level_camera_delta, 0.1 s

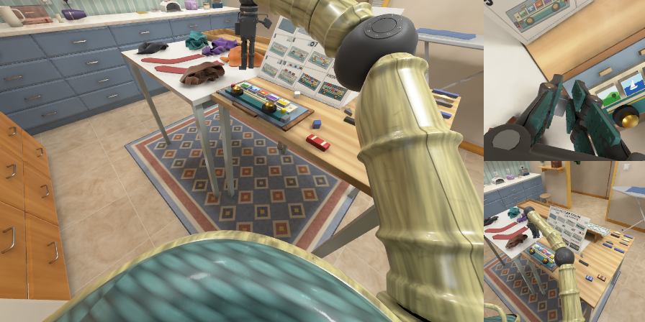R 25 225 759, 0 100 0, -7 0 -100, 17. Base. Camera 1135, 0 74 67, 100 0 0

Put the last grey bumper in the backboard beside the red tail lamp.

R485500486500542500483
